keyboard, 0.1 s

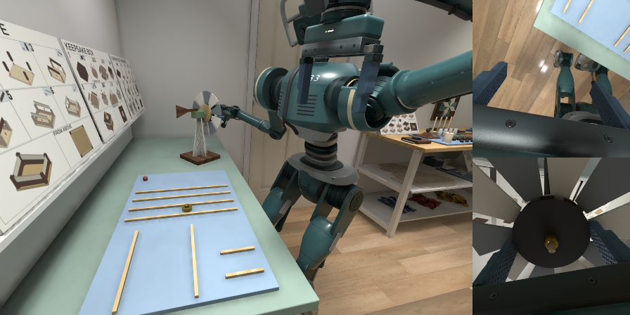R -143 184 1198, -67 -5 -74, 67 41 -63, 94. L 163 32 395, 0 100 1, -48 -1 87, 110. Base. Camera 1209, 1 34 94, 100 -4 0

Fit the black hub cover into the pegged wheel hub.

R> z14
